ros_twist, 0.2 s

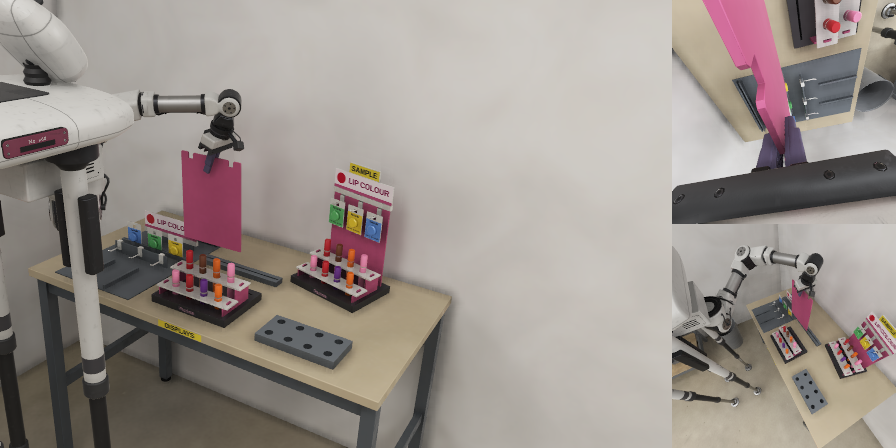R 728 -17 352, 1 33 -94, -100 1 -1, 5. Base. Camera -721 -1113 948, 84 38 -39, 44 -89 8

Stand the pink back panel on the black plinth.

twist: {linear: {x: -0.162, y: -0.201, z: -0.073}, angular: {x: 0.00, y: 0.00, z: 0.00}}
gripper: {position: 0.000}
cmd_vel: {linear: {x: 0.000, y: 0.000}, angular: {z: 0.00}}
